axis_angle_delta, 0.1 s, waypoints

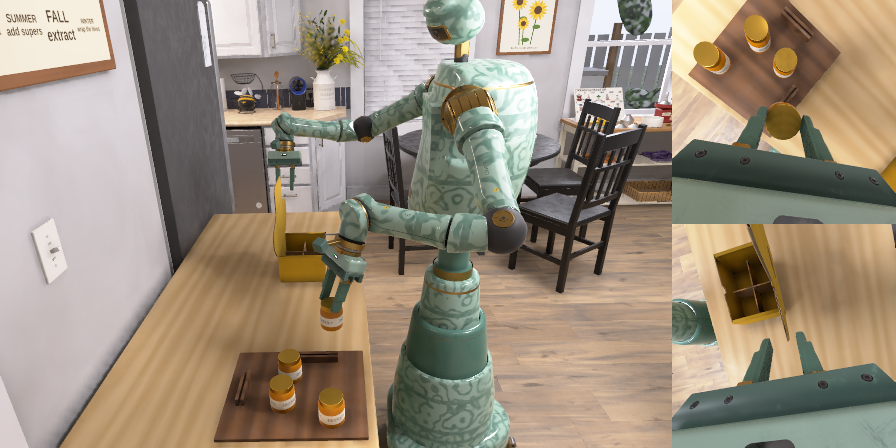R 558 -139 1093, -1 38 -93, 100 5 1, 34. L 344 465 1029, 31 20 -93, 53 -85 0, 46. Base. Camera 238 1350 1597, 9 -91 -39, -100 -9 -3

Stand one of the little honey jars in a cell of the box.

right position: 0.0 0.0 -0.1
left position: 1.6 -7.6 0.1; rotation: -0.13 -0.04 -0.99 4.2; gripper: 3.4
base: 0.0 0.1 0.0
